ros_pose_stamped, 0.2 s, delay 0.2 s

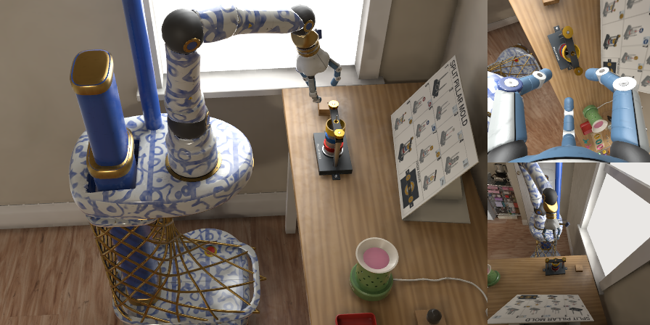R 421 99 302, 27 7 -96, 66 -74 14, 60, tips 0 -38 147, 33 19 146, -33 19 146. Base. Camera 179 -1242 1537, 1 66 -75, 100 -4 -2
pose: {position: {x: 0.4208, y: 0.0994, z: 0.3015}, orientation: {x: 0.921, y: 0.363, z: 0.139, w: 0.019}}
gripper: {position: 0.0598}
thumb: {thumb_x: 0.0000, thumb_y: -0.0378, thumb_z: 0.1465}
index: {index_x: 0.0332, index_y: 0.0187, index_z: 0.1463}
middle: {middle_x: -0.0327, middle_y: 0.0192, middle_z: 0.1463}
base: {forward: 0.0000, left: 0.0000, turn_left: 0.000}

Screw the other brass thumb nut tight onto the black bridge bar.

finished: true
